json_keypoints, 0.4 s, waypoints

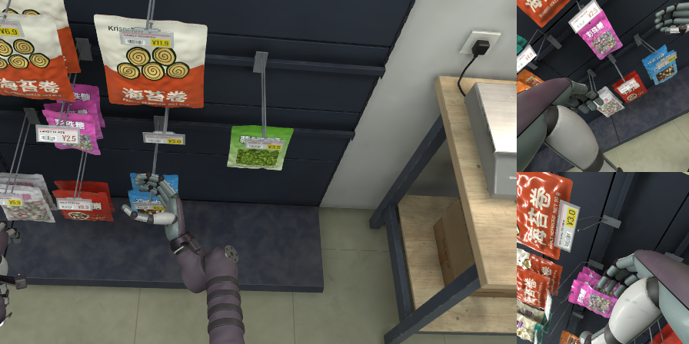R 533 -53 819, 26 90 34, 96 -28 0, 70, tips 15 -1 139, 21 84 140, 4 85 141, -13 85 136, -28 88 121. L 320 172 860, 0 0 -100, -100 -9 0, 114, tips 15 24 137, 21 -109 141, 4 -109 140, -13 -110 136, -28 -111 118. Camera -78 -208 1960, 51 -11 -85, -1 -99 12
{"right": {"points": [501.3, -161.8, 778.1, 489.3, -40.9, 818.9, 575.8, -65.7, 818.6], "thumb": [14.8, -0.6, 139.4], "index": [20.9, 84.1, 140.2], "middle": [4.2, 84.5, 140.5], "ring": [-13.0, 84.8, 136.2], "little": [-27.5, 87.6, 120.5]}, "left": {"points": [320.5, 172.6, 980.2, 253.2, 166.6, 860.4, 386.9, 178.4, 859.9], "thumb": [15.0, 24.4, 137.4], "index": [21.0, -109.2, 140.6], "middle": [4.0, -109.3, 140.5], "ring": [-12.5, -110.0, 135.9], "little": [-28.1, -111.1, 118.1]}}

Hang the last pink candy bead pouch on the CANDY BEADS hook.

{"done": true}
